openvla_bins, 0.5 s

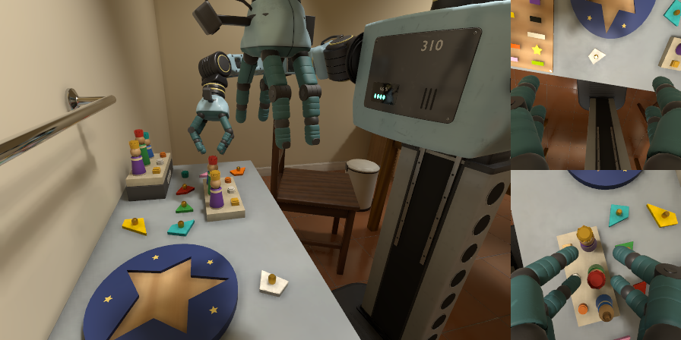R -114 -57 651, -2 99 -12, -100 -2 1, 34, tips 19 -25 131, 19 25 131, -19 25 131, -19 -25 131. L 21 -62 329, -1 92 39, -39 -37 84, 112, tips 19 66 131, 19 -66 131, -19 -66 131, -19 66 131. Base. Camera 368, 2 -92 -39

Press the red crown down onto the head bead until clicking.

128 145 135 128 128 128 78 128 128 128 128 128 128 128 128 128 128 128 128 128 128 128 128 128 128 255 128 128 128 128 128 128 128 128 128 128 128 128 128 128 128
